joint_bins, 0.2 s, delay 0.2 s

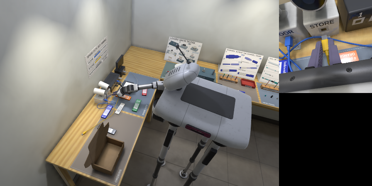R joints 88 88 -101 119 -130 36 43, 783 -178 57, 79 11 -61, 14 -99 1, 14. Torso joints 588. Base. Camera 65 825 1276, 29 -66 -70, -89 -45 6

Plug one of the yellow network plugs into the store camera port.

128 128 128 128 129 128 128 0 128 128 128 128
